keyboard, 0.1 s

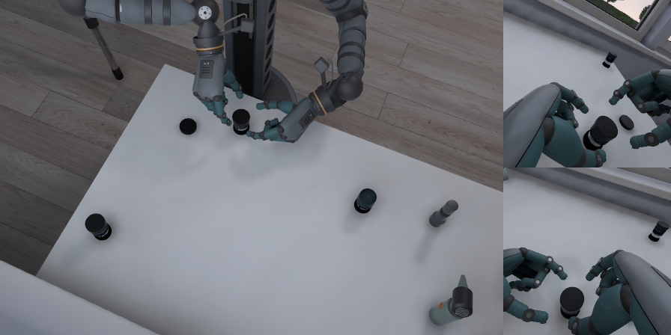R -29 1021 601, 41 90 -15, -33 0 -94, 40, tips 15 8 124, 15 84 125, 6 44 74, -10 40 66, -21 39 59. L 25 1050 585, -85 45 27, 30 0 96, 40, tips 15 -8 125, 15 -83 125, 6 -44 74, -10 -40 66, -21 -39 60. Camera 1105, 1 91 41, 100 -1 0

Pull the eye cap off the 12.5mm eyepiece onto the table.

R> d3 f6 s1 x6 thumb 0 2 0 index 0 -2 0 L> a6 f6 w2 x5 thumb 0 -2 0 index 0 2 0
